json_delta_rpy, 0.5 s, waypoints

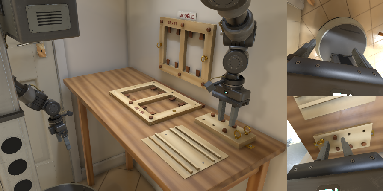R 467 -520 867, 0 0 -100, 12 99 0, 35. L 139 172 540, 11 -15 -98, 0 -99 15, 110. Base. Camera -198 -891 1270, 58 71 -41, 77 -63 0

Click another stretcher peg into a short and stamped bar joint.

{"right": {"position": {"x": 0.0, "y": 0.6, "z": -32.8}, "rotation": {"roll": 0.0, "pitch": 0.0, "yaw": -0.1}}, "base": {"forward": -0.1, "left": 0.0, "turn_left": 0.0}}
